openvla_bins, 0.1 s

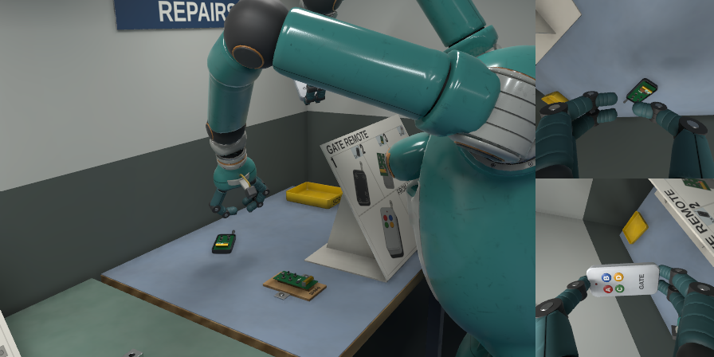R 81 -213 1073, -5 46 89, 26 87 -43, 89, tips 0 -55 145, 12 51 146, -12 51 146. L -57 70 1096, 9 72 69, -89 37 -27, 18, tips 0 18 130, 12 -17 130, -12 -17 130. Base. Camera 486, -3 -96 -28

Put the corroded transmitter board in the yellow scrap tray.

128 128 128 128 128 128 150 128 128 128 128 128 128 128 128 128 128 127 130 123 146 143 37 128 128 128 128 128 128 128 128 128 128 128 128
